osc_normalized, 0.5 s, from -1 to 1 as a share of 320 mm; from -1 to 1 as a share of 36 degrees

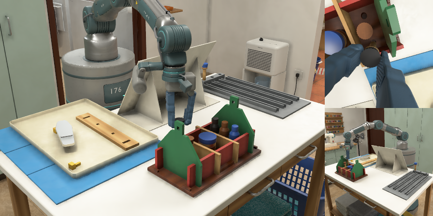R 771 -191 1018, 7 -5 -100, -50 -87 1, 28. Base. Camera 1523 -845 1513, -71 57 -41, 63 78 -1

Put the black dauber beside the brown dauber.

[0.000, -0.001, -0.048, 0.000, 0.000, 0.000, 1.00, 0.000, 0.000, 0.000]
